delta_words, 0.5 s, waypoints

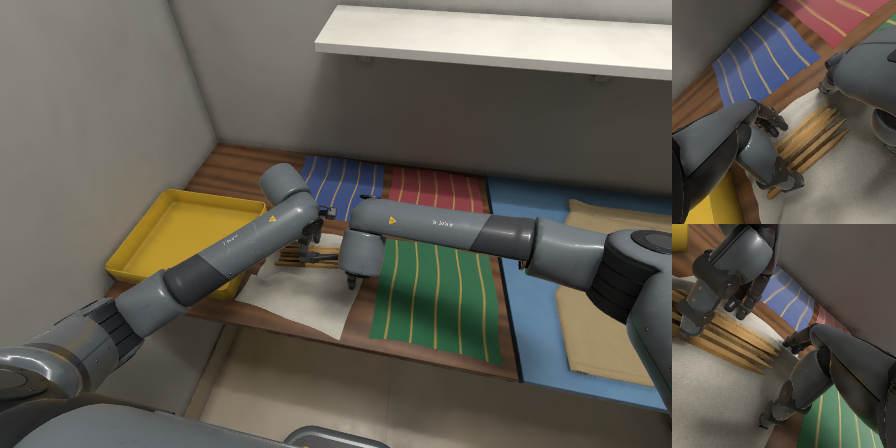R 47 612 389, 0 100 1, 19 -1 98, 96, tips 17 -13 121, 29 106 123, 6 107 125, -13 41 67. L -66 596 421, -5 93 -35, -18 -36 -92, 70, tips 17 -4 123, 28 -90 125, 6 -90 125, -13 -40 67. Base. Head 11 50. Camera 627, 0 77 64, 100 0 0

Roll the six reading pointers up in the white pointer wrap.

R down 3 tipnear 1t500500501i500500500m500500501r500500500 L down 2 near 10 tipaway 0 open 1t500500501i500500499m500500500r500500501 B500500500
